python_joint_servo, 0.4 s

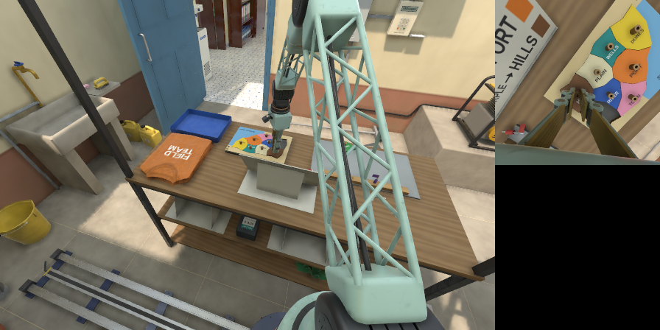R joints 15 55 90 0 35 81, 863 -226 56, 0 0 -100, 99 -11 0, 14. Torso joints 224. Base. Camera 57 186 826, 67 -21 -71, -30 -95 0
arm.servo_j([0.264, 0.964, 1.574, -0.004, 0.604, 1.418])
arm.gripper.move(0.014)
torso.move(0.224)
base.move(0.000, 0.000, 0.000)

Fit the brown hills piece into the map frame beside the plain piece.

arm.servo_j([0.264, 0.973, 1.574, -0.004, 0.594, 1.418])
arm.gripper.move(0.000)
